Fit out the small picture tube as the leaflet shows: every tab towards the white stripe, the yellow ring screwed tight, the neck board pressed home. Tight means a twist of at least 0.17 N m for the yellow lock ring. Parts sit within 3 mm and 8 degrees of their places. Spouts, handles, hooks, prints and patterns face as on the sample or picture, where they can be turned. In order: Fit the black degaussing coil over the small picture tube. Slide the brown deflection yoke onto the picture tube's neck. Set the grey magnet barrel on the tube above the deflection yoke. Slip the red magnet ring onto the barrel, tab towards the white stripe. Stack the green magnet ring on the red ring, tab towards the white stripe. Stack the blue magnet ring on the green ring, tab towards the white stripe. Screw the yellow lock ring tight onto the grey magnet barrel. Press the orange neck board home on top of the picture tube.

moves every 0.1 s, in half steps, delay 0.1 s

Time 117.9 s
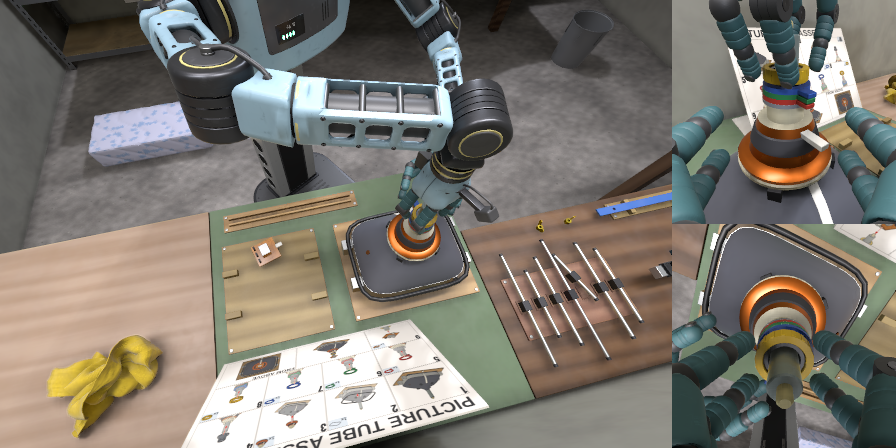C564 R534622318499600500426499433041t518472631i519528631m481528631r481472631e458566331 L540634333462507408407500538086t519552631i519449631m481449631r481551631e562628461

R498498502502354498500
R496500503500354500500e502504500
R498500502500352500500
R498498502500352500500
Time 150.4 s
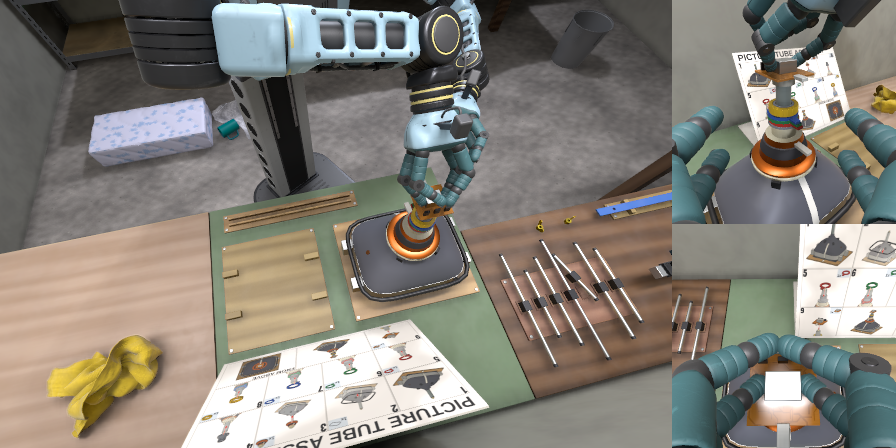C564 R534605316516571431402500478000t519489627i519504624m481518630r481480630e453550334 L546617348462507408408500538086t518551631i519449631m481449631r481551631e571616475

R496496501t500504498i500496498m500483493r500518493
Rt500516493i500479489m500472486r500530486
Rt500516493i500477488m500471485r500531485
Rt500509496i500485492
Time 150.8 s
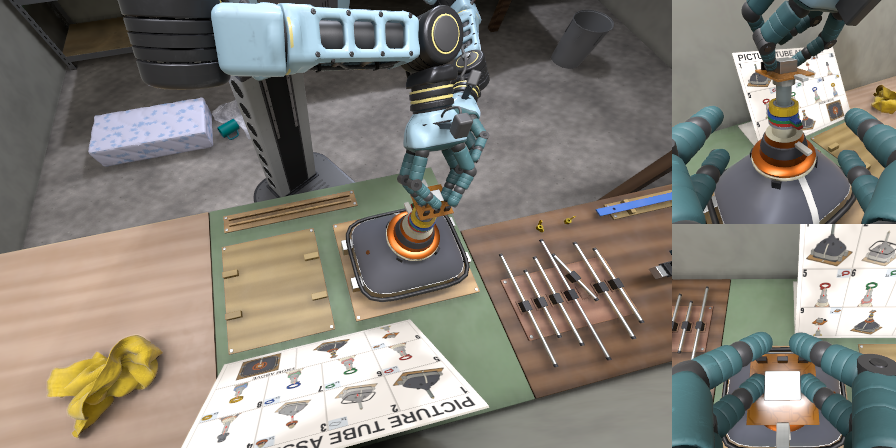C564 R534605316516571431402500478004t519488627i519507626m481518630r481480630e453550334 L546618348462507408408500538086t518551631i519449631m481449631r481551631e571616475

Rt500501500i500497499m500478490r500524490
R496496501t500495502i500507503m500487495r500515495
Rt500489504i500516506m500497499r500505499
Rt500489504i500516506m500498500r500504499
R496498501t500499501i500502501m500488496r500514495
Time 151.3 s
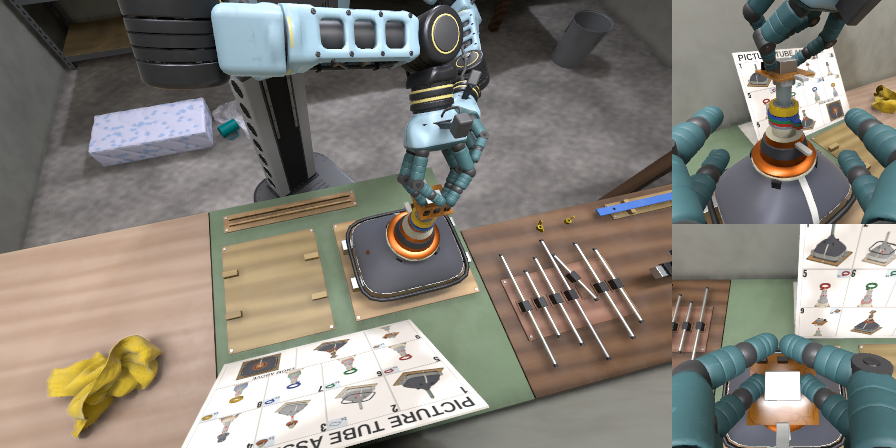C564 R534605316516571431402500478005t519486628i519507626m481519630r481479631e453550334 L546618348462507408408500538086t518551631i519449631m481449631r481551631e571616475

Rt500511496i500484493m500476490r500526489
Rt500517493i500476488m500470485r500532485
Ri500481490m500471485r500531485
Rt500506497i500491495
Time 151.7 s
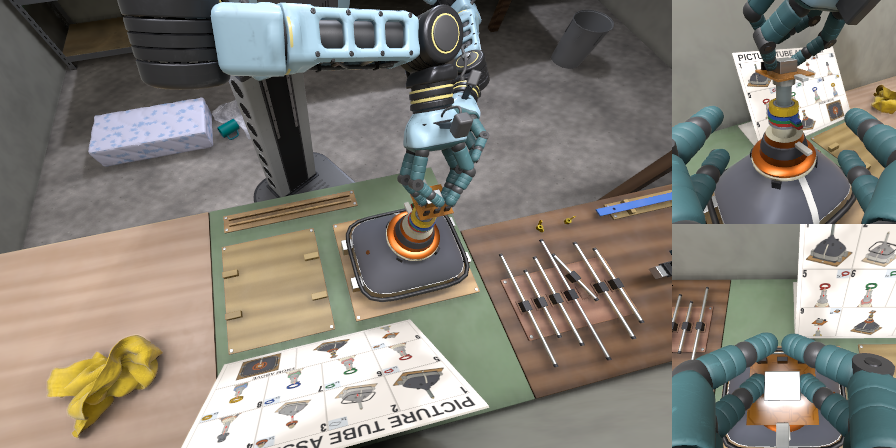C564 R534605316516571431402500478000t519491626i519502623m481518630r481480631e453550334 L546618348462507408408500538086t518551631i519449631m481449631r481551631e571616475

Rt500504498i500494497m500474487r500528487
Rt500495502i500506503m500486494r500516494
Rt500484504i500521506m500503499r500500499
Rt500480505i500527507m500510501r500493500
Rt500485503m500511501r500492500
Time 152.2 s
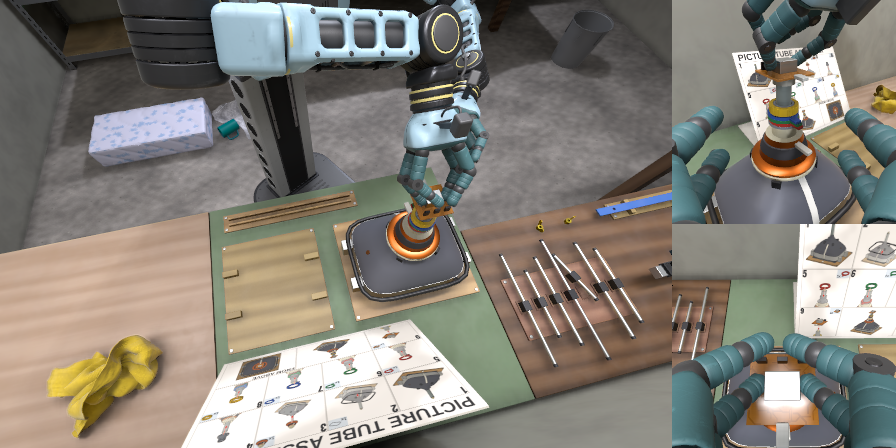C564 R534605316516571431402500478023t519478630i519517629m481521630r481477631e453550334 L546618348462507408408500538086t518551631i519449631m481449631r481551631e571616475

Rr500492500
Ri500505501m500504500r500497500
Rm500501500
R497496505t500501500
R493488511i500499500
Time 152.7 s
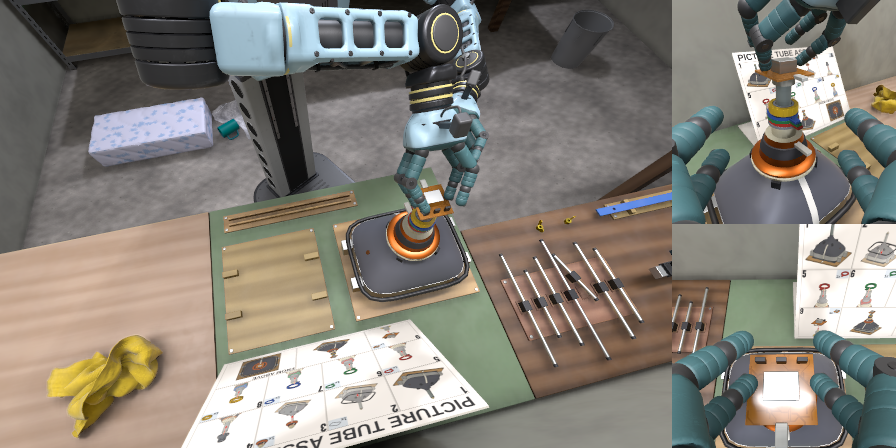C564 R534605316516571431402500478042t519471631i519529631m481528631r481471631e453550334 L546618348462507408408500538086t518551631i519449631m481449631r481551631e571616475

R487474524
R479458537
R471442552
R465426567
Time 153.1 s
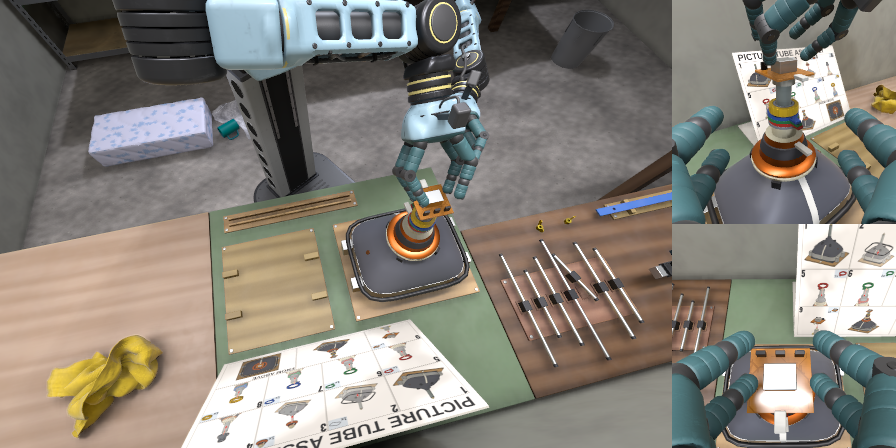C564 R533602318516571431402500478041t519472631i519528631m481528631r481471631e452549334 L546618348462507408408500538086t518551631i519449631m481449631r481551631e571616475

R464420574
R463422572
R468434561
R474448548
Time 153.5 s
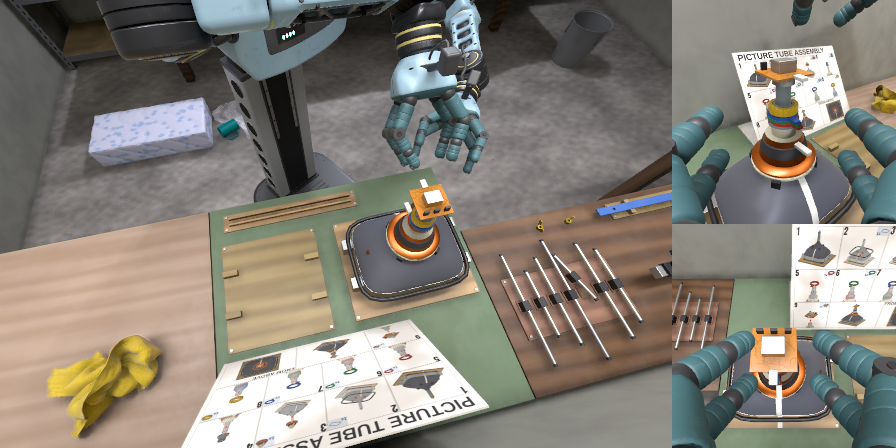C564 R528591329516571431403500478041t519472631i519528631m481528631r481471631e449543337 L546618348462507408408500538086t518551631i519449631m481449631r481551631e571616475

R480464533
hold
R493490509
hold
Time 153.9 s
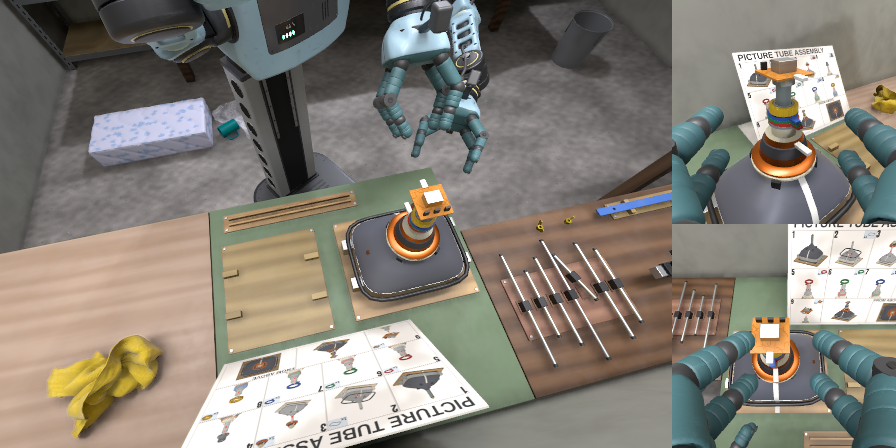C564 R525584335516571431403500478041t519472631i519528631m481528631r481471631e448539338 L546618348462507408408500538086t518551631i519449631m481449631r481551631e571616475

hold
hold
hold
hold
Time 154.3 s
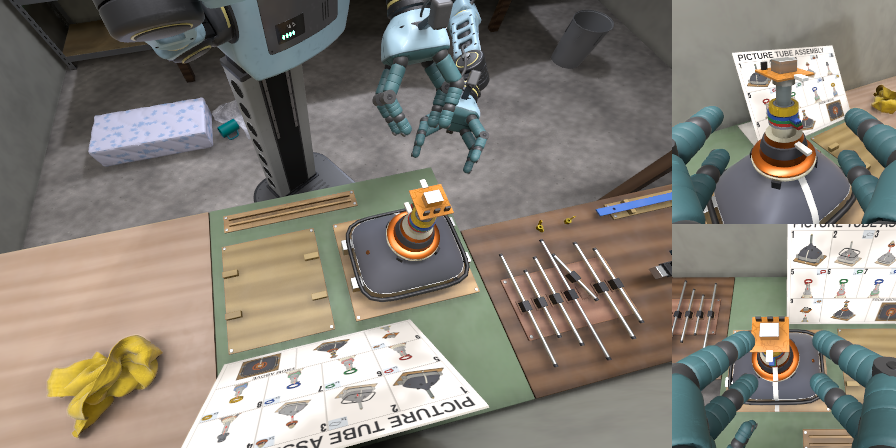C564 R524584335516571431402500478041t519472631i519528631m481528631r481471631e448539339 L546618348462507408408500538086t518551631i519449631m481449631r481551631e571616475

hold
hold
hold
hold
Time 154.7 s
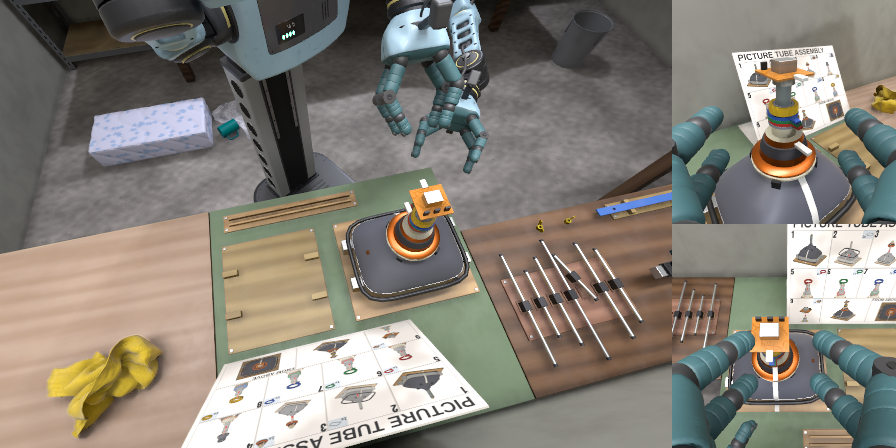C564 R524584335516571431402500478041t519472631i519528631m481528631r481471631e448539339 L546618348462507408408500538086t518551631i519449631m481449631r481551631e571616475

done
